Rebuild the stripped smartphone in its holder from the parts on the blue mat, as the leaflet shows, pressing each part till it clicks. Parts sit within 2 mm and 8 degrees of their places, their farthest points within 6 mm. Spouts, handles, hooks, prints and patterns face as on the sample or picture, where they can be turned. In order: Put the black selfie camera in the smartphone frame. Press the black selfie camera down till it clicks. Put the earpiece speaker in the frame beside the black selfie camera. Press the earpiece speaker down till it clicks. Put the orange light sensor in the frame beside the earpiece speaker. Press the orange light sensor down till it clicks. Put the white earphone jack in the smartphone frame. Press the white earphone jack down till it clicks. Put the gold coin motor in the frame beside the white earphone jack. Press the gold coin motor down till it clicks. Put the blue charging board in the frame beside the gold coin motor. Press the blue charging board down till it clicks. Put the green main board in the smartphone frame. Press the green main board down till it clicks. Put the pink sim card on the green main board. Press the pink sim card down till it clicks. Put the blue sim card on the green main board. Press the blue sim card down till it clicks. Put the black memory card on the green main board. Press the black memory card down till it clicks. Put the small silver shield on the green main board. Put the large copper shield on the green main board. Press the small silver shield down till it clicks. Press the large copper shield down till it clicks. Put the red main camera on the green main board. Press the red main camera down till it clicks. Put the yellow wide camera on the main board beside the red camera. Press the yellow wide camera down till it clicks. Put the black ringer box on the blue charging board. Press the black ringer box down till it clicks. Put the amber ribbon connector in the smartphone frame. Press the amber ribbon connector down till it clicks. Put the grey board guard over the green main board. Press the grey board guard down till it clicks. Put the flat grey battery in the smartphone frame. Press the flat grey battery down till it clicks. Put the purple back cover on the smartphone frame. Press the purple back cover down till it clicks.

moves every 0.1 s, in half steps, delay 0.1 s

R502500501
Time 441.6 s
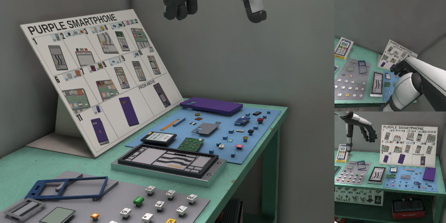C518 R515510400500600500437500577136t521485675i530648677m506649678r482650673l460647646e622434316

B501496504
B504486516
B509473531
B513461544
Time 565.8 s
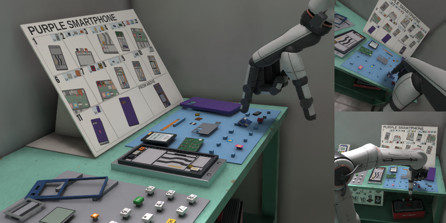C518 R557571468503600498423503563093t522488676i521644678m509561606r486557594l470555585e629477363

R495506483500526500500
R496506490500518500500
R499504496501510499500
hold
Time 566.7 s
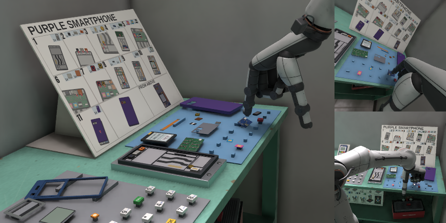C518 R556573465503600498436503576093t522488676i521644678m509561606r486557594l470555585e632477360

R493518498
R493520498
R496518498
R500516500
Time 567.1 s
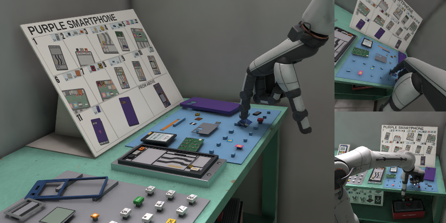C518 R554577464503600498436504576099t522484675i521648676m509561606r486557594l470555585e630477362

R504510499
R506504497
R507506496
R506508497
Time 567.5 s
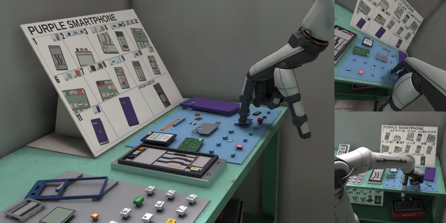C518 R555578464502600498435503576100t522484675i522650675m509561606r486557594l470555585e631477362

R503510497
R501510499i499496501
R501510499
R503510500i500495502
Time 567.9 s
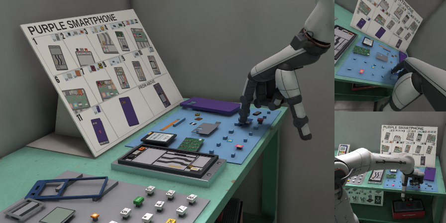C518 R555579464501600500435501576100t522484675i522651675m509561606r486557594l470555585e631477361

hold
Ri500493502
Ri500492502
R503508497
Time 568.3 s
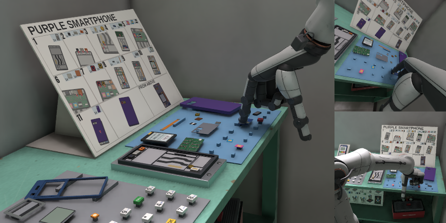C518 R555579464501600500435501576100t522484675i522650676m509561606r486557594l470555585e631477361

R503504494i500490503
R503502489i500489503
R500500486i500487504
R496500484i500495502
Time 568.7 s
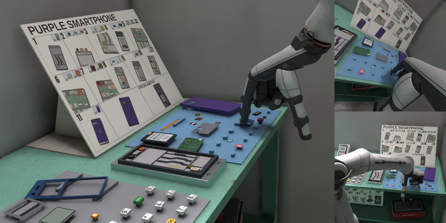C518 R555579463502600499436502576095t522484675i522641678m509561606r486557594l470555585e632478360

R495496486i500505499
R493498484i500508498
R493498484i500507498
R493500484i500506498
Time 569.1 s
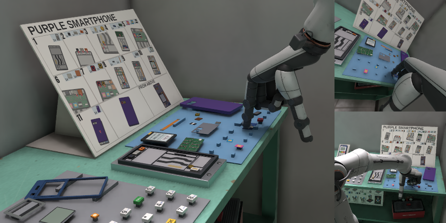C518 R553578459503600498436503577097t522484675i522643678m509561606r486557594l470555585e633478359

R493500484
R493500484
R493498484i500501500
R493498484
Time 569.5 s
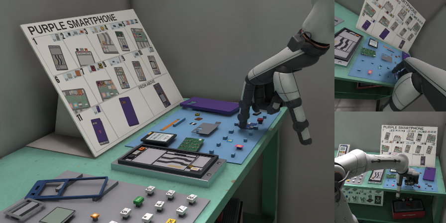C518 R552578456503600498436503576099t522484675i521648676m509561606r486557594l470555585e635478358

R493500487
R495500489
R497496494
R499490499
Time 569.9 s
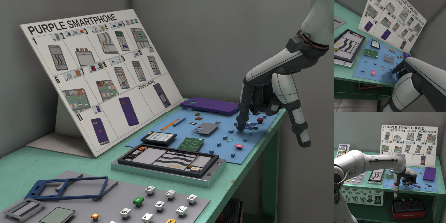C518 R551578453503600498436503576098t522484675i521647677m509561606r486557594l470555585e636478357

R500482500
R500476500
R500480500
R500488500
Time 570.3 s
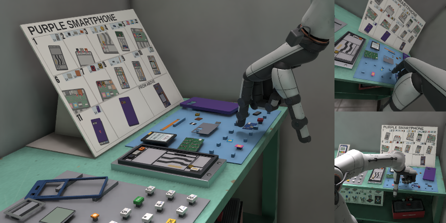C518 R550574453503600498436503577098t522484675i521647677m509561606r486557594l470555585e637478356

hold
hold
hold
Ri500499500
Rt500508502i500491502m500500498r500500498l500500499
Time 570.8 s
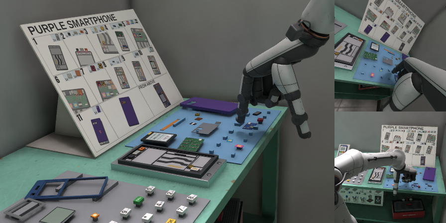C518 R550573453503600498436503576098t522484675i521647677m509561606r486557594l470555585e637478356

Rt500502500i500499500m500501500r500500499l500500499
Rt500502501l500500499
Rr500500501l500500501
hold
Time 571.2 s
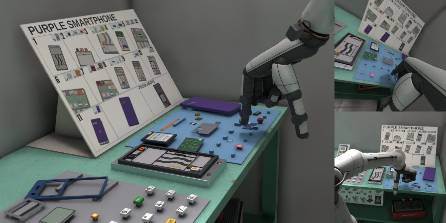C518 R550573453503600498436503576091t522488676i522639679m509562605r486557593l470555584e637478356

hold
hold
R501490501500502500500
R503480503500506500500
R508480514500514500500
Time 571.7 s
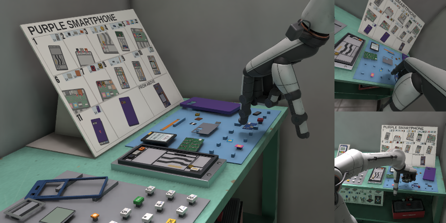C518 R551572453503600498437503577091t522488676i522639679m509562606r486557594l469555585e637479356

R514486526500522500500
R514498529500522500500
R511508523500516500500
R505512514500510500500
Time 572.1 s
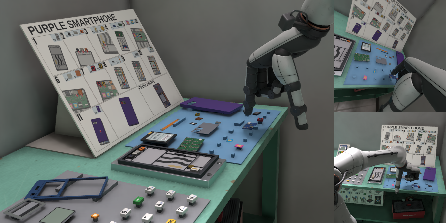C518 R553570458502600497447503585091t522488676i522639679m509562606r486557594l469555585e636478357

R503510506
R501506501
hold
hold
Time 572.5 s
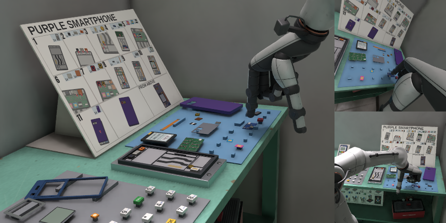C518 R553572460502600497451504587091t522488676i522639679m509562606r486557594l469555585e635478358

hold
hold
R497518497t500496499i500509497
R494532494
R496532496
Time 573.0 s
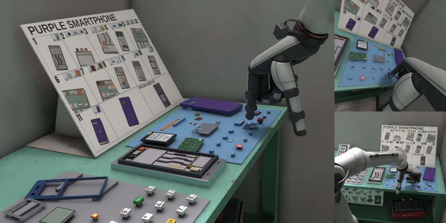C518 R553575459502600497451504587095t522486676i522641678m509562606r486557594l469555585e635478358

R499522499
R500514500
R500510500
Ri500506498
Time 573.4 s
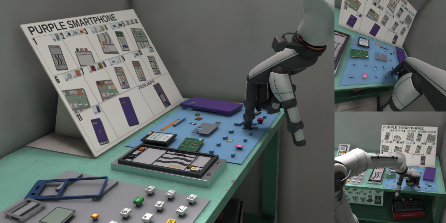C518 R552579459502600497451503587097t522484675i522643678m509562606r486557594l469555585e634478360

Ri500507498
Ri500508497
hold
Ri500503499
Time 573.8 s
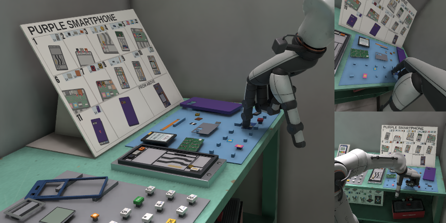C518 R552580459501600497451503587101t522484675i521650676m509562606r486557594l469555585e634478360

hold
hold
R499500496i501498501
R495500489
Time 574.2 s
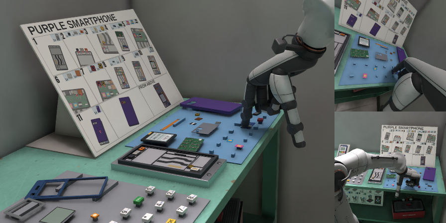C518 R552580459502600497451503587102t522484675i521652675m509562606r486557594l469555585e634478360

R491500481i501497501
R488500479i500497501
R488500479i500497501
R488500479i500497501
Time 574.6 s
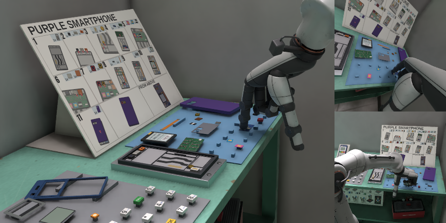C518 R550580455502600497451503587101t522484675i522650676m509562606r486557594l469555585e635478359

R488500481
R489500483
R495498489
R497494494
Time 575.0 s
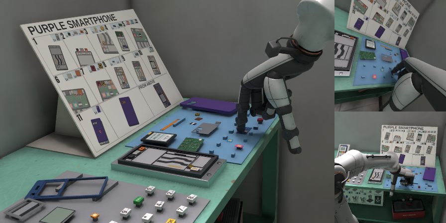C518 R548580451502600497451503587100t522484675i522648676m509562606r486557594l469555585e636478359

R500484500
R500472500
R500470500500500500500i500501500
R500478500
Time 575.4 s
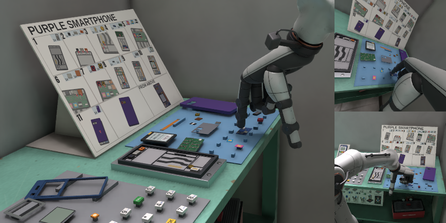C518 R548575451502600497451503587100t522484675i522648676m509562606r486557594l469555585e638478358

R501488501
hold
hold
Rt500501500
Ri500499500
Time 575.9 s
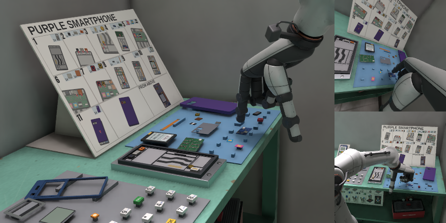C518 R548573451502600497451503587100t522484675i522648676m509562606r486557594l469555585e638478357

Rt500512503i500488503m500499498r500500498l501500498
Rt500503501i500498501m500499500r500500499l501500500
Ri499500500r500501500
Ri500504499r500500501l500500501
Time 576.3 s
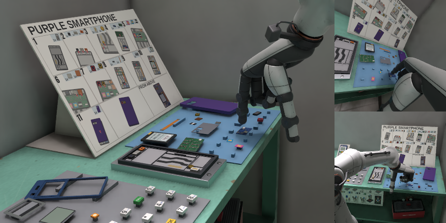C518 R548573451502600497451503587088t522492677i522641678m509562605r486557593l470555584e638478357

hold
hold
R498498504t500504500i500494501
R498496510500498500500t500510500i500488500
R498494513499496501500t500512500i500486500
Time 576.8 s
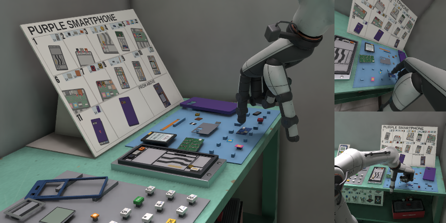C518 R547573452502600497450503587085t522493677i522638678m509561606r486557594l470555585e637478358

R497496514500494503500t500512500i500489500
R497498514500492503500t500512500i500489500
R497498514497492503500t500513500i500487500
R497498517497492503500t500512500i500488500
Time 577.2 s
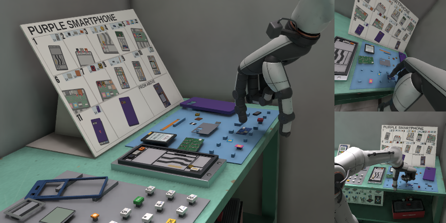C518 R547573455501600496446503584065t522507677i522624678m509561606r486557594l470555585e636478359

R497500517498492504500t500511500i500487493
R497500514498492504500t500509496i500488486
R497498514498492504500t499509491i501488480
R497498514498492504500t500510484i502490486
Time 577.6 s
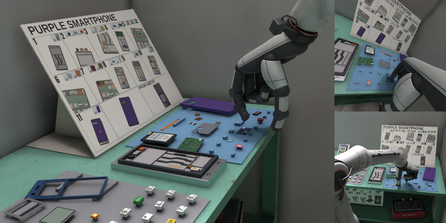C518 R545572458498600494440504580039t522522673i522604664m509561606r486557594l470555585e632477362

R497498514500494503500t500507486i502490492
R497500514500494503500i502491498
R497500514498492504500t502507493i501494500
R495500515498492504500t502511495
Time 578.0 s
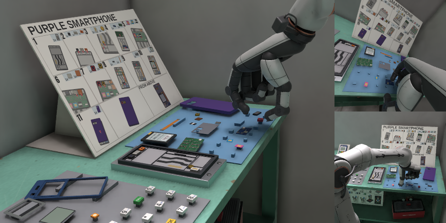C518 R544572462496600493435503576025t522531658i525593656m509561606r486557594l470555585e630477364

R495500515498492504500
R497500514498492504500t500496501i500499499
R497500514498492504500t500501498i501494497m500500498r500500498l500500498
R497500514500494503500t500500499i500499500m500501500r499500500l501500500
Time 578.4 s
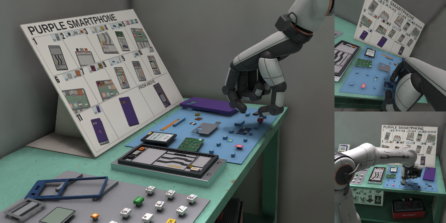C518 R543573465494599492431502572019t524535656i525591656m509561605r486557594l470555584e627477367

R497502514500494503500t501504498i500499500r499500500
R497502514498492504500t501510497i501494498m500500498r500501498l501500498
R497504514498492504500t500503501i499501501m500500501r501500500l500500501
R497504514498492504500t500503500i500499500m499500500r500500499l500500499
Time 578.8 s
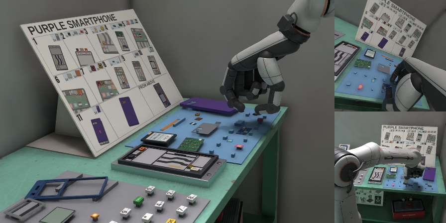C518 R542573468493599491427501568008t524544653i526586655m509562604r486557592l470555583e625477371

R497506514498492504500t500498502i499505502m499500502r500500502l500500501
R498508513498492504500
R498508510501492504500r500500501
R497510508501494504500
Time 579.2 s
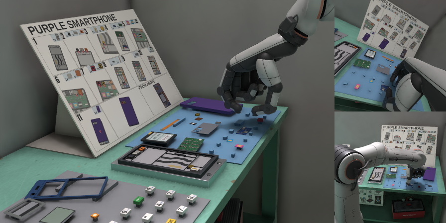C518 R541575471490599490422499563013t524542655i525591657m508562606r486557594l470555584e623477375

R498510507498494504500
R498512507498494504500
R498514504500496503500
R500512503
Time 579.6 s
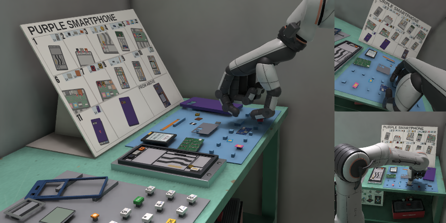C518 R541578472489599489420498560013t524542655i525591657m508562606r486557594l470555584e621477378

R501510501500498500500
R501506499
hold
hold
